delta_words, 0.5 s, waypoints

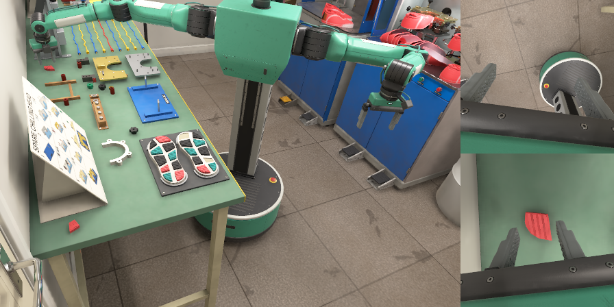R -840 792 1586, -16 97 20, 77 0 63, 51. L 591 646 1008, 0 100 0, -100 0 -3, 110. Base. Camera 1700, 6 63 77, 100 -9 0

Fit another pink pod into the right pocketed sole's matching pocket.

R left 1 down 28 away 1 tipaway 0 L right 0 B500500500
